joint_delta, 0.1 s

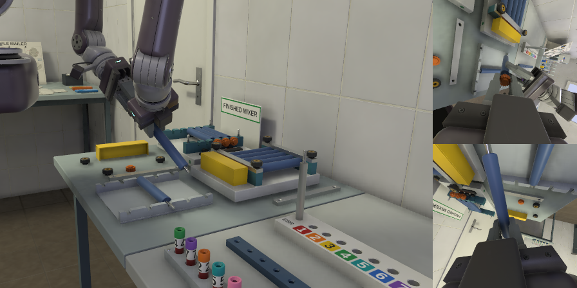R joints 4 57 -2 138 -62 -54 132, 389 -50 141, 30 70 -65, -91 0 -42, 21. L joints -8 27 34 123 -57 -52 72, 370 -1 178, 30 -71 -64, 3 -67 74, 23. Torso joints 834. Base. Camera 43 -875 339, 51 82 -25, 85 -52 3

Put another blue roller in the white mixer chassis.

R495498500502497493503479 L480517504481519498499477 B500500500
